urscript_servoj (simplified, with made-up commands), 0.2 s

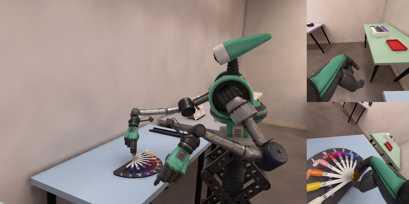R joints 58 -1 -47 44 70 -77 -75, 534 58 86, 0 -1 -100, -19 98 -1, 21, tips 15 27 124, 24 64 125, 6 62 126, -10 42 58, -22 41 52. L joints -39 21 58 135 24 -74 84, 261 583 220, 54 1 -84, 5 -100 2, 21, tips 15 -22 124, 15 -72 125, 7 -44 74, -9 -40 66, -21 -39 60. Torso joints 292. Base. Camera 65 1428 677, 25 -95 -20, -96 -27 4
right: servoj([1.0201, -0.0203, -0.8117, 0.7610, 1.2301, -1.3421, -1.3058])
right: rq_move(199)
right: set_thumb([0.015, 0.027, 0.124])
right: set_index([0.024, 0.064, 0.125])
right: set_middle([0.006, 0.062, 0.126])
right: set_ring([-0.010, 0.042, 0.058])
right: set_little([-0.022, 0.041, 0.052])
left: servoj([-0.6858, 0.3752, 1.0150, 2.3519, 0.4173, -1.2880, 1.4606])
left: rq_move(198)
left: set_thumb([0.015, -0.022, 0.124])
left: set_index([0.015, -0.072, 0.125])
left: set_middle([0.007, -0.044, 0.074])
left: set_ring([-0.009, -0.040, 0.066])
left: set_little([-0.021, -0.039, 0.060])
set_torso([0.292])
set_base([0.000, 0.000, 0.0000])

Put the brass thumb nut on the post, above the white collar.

right: servoj([1.0197, -0.0267, -0.8118, 0.7431, 1.2289, -1.3344, -1.3174])
right: rq_move(238)
right: set_thumb([0.015, 0.034, 0.123])
right: set_index([0.024, 0.062, 0.124])
right: set_middle([0.006, 0.057, 0.124])
right: set_little([-0.021, 0.041, 0.053])
left: set_thumb([0.015, -0.021, 0.124])
left: set_ring([-0.010, -0.040, 0.066])
set_base([0.000, 0.000, 0.0001])
